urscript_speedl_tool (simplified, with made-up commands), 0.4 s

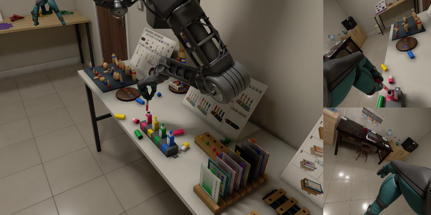R -485 283 1112, 0 100 0, -100 0 -2, 96, tips 15 -12 123, 23 106 124, 6 106 125, -10 40 66. L -59 596 1007, 0 100 8, 90 4 -43, 0, tips 16 -37 124, 24 -52 126, 5 -42 123, -10 -43 56. Base. Camera 1585, 1 54 84, 100 -1 0

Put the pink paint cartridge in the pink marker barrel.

right: speedl(in_tool([0.000, 0.000, 0.000, 0.00, 0.00, 0.00]), a=5)
right: rq_move(0)
right: set_thumb([0.000, 0.000, 0.000])
right: set_index([0.000, 0.000, 0.000])
right: set_middle([0.000, 0.000, 0.000])
right: set_ring([0.000, 0.000, 0.000])
left: speedl(in_tool([0.002, 0.000, 0.003, -0.07, 0.01, -0.01]), a=5)
left: rq_move(255)
left: set_thumb([0.000, 0.000, 0.000])
left: set_index([0.000, 0.000, 0.000])
left: set_middle([0.000, 0.000, 0.000])
left: set_ring([0.000, 0.000, 0.000])
set_base([0.000, 0.000, 0.000])
